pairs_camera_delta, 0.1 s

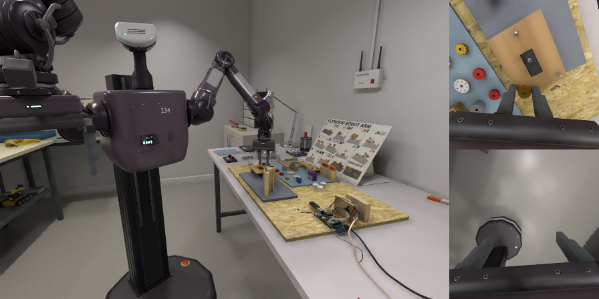R -271 41 340, 3 97 23, -73 18 -65, 110. L 203 70 1138, 3 97 24, -94 -5 34, 28. Base. Camera 410, -3 -97 -23

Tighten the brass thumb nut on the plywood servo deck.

R: position x=+0 y=+0 z=+0 rotation rx=+0.0 ry=+0.0 rz=-0.1 | L: position x=+0 y=+0 z=+0 rotation rx=-0.3 ry=-11.2 rz=-2.6 | base forward=+0 left=+0 turn_left=+0.0
